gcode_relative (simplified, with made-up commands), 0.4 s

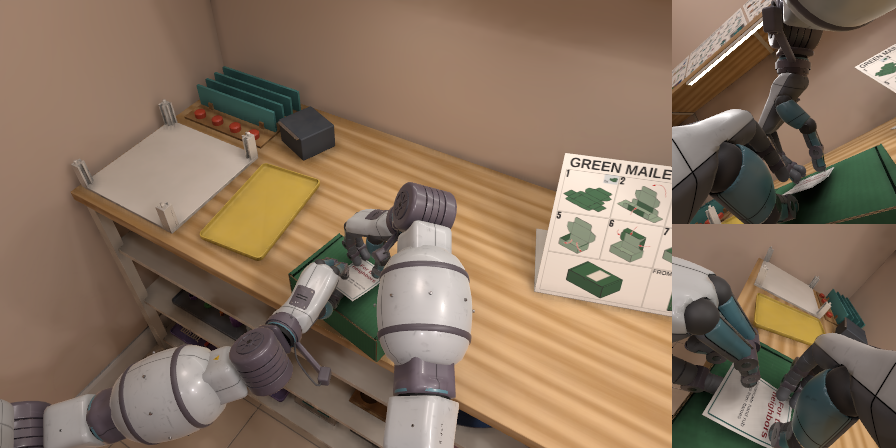R 759 37 905, 0 -1 -100, 22 98 -1, 28, tips 21 34 153, 30 82 155, 6 82 154. L 676 48 914, 70 12 -70, -68 -17 -71, 8, tips 21 -38 153, 24 -78 155, 9 -54 93. Base. Camera 171 -375 1770, 53 44 -72, 61 -79 -4

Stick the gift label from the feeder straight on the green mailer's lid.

T1 G91 G1 X-0.1 Y-0.3 Z-15.9 A-0.1 B0.1 C0.0 S28.6
T2 G91 G1 X0.0 Y0.0 Z0.0 A0.0 B0.0 C0.0 S8.1
